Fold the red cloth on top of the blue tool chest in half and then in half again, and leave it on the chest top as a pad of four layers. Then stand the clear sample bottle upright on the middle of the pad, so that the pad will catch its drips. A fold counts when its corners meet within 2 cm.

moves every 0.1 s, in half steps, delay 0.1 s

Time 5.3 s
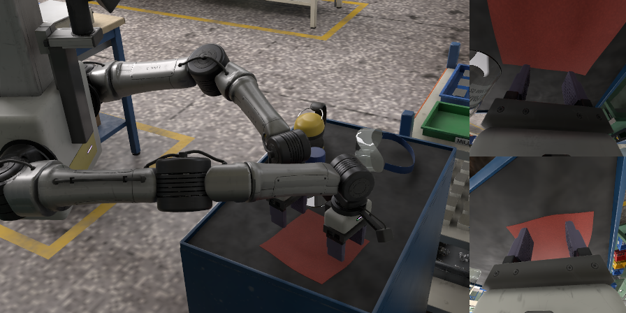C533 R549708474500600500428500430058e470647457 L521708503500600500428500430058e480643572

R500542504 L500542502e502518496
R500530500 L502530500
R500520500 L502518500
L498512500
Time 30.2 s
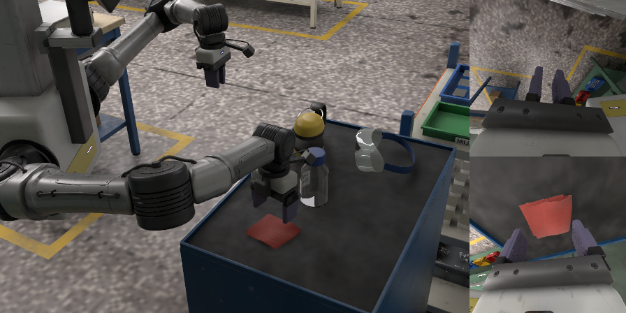C533 R513699503500600500571500429075e462639441 L480667602500600500451500413020e442637673

R521408523
R536420538
R549434551
R559456561
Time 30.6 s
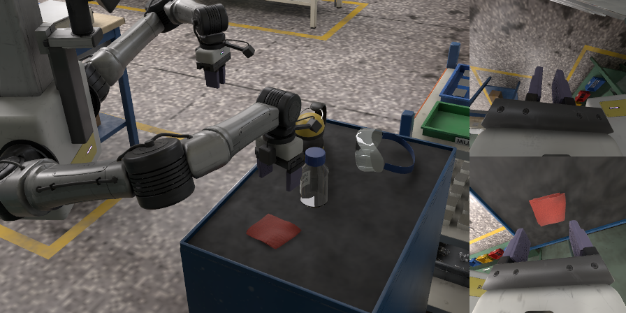C533 R518680508500600500571500429070e463631447 L480667602500600500451500413020e442637673

R566472569
R568490570
R568502570
R559510561
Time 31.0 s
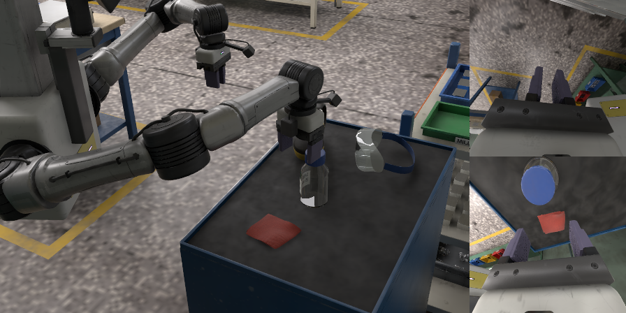C533 R531673521500600500571500429070e468632468 L480667602500600500451501413020e442637673

R545512548
R525510525
hold
hold
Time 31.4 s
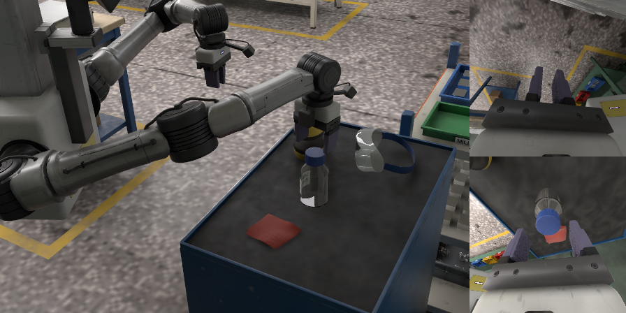C533 R540675531499600500571501429070e471638489 L480667602500600501451501413020e442637673

hold
R500520500
R500540500500500500494
R500550498
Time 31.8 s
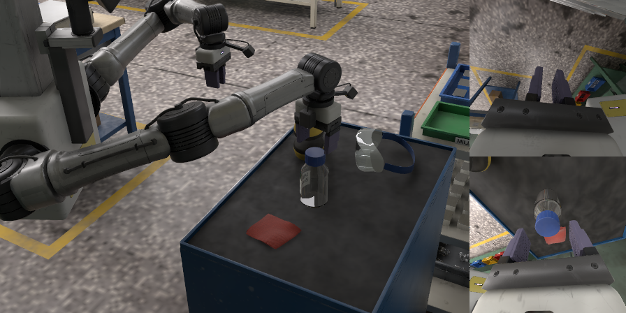C533 R540676531500600500571500429070e471638488 L480667602500600500451500413020e442637673

R500546498500500500488
R500536500
R500524500
R500512500
